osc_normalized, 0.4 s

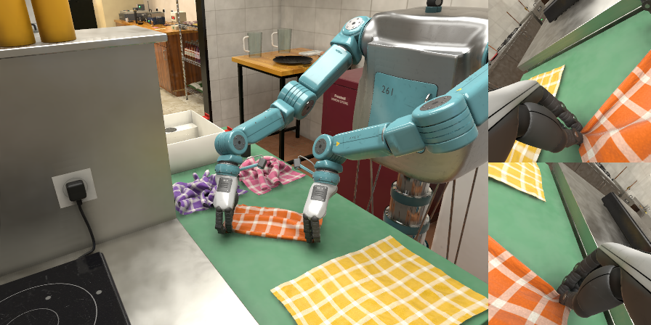R 640 -81 20, 0 -1 -100, 71 70 0, 0, tips 13 44 122, 21 51 124, 4 54 125. L 484 69 21, 0 1 -100, -79 -61 0, 0, tips 15 -41 125, 21 -53 126, 3 -45 124. Base. Camera 1006 643 601, -45 -78 -44, -86 51 -3

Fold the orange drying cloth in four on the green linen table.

[0.003, 0.003, 0.070, 0.017, -0.002, 0.013, 1.00, 0.000, 0.000, 0.000, 0.000, 0.000, 0.000, 0.000, 0.000, 0.000, 0.008, 0.010, 0.070, 0.007, -0.020, 0.000, 1.00, 0.000, 0.000, 0.000, 0.000, 0.000, 0.000, 0.000, 0.000, 0.000, 0.000, 0.000, 0.000]
